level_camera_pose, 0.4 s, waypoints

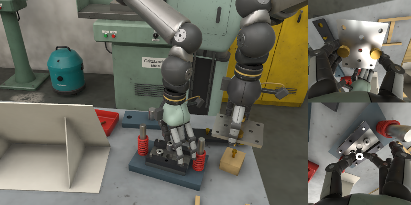R 60 514 602, -1 100 0, 52 1 -85, 16, tips 0 -18 144, 23 77 145, 0 15 145, -23 78 145. L 218 417 555, -1 100 1, -35 0 -94, 89, tips 0 55 145, 23 -52 147, 0 -52 146, -23 -52 147. Base. Camera 610, 1 53 85, 100 -2 0
R515628401499600500552501415016t500500500i500500500m500500500r500500500 L555604389499600501465500406089t500500500i500500500m500500500r500500500 B500500500

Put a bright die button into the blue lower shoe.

R515629401499600500552500415001t500514494m500479491 L555603389499600500465500406074t500451489i500528497m500530497r500529497
